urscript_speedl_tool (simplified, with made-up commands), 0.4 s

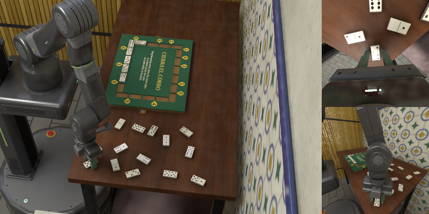R -235 1355 930, 0 100 0, 60 0 -80, 38. Base. Camera 1373, 1 75 66, 100 -1 0

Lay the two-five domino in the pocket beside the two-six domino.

speedl(in_tool([0.001, 0.001, -0.001, 0.00, 0.00, 0.00]), a=5)
rq_move(220)
set_base([0.000, 0.000, 0.000])
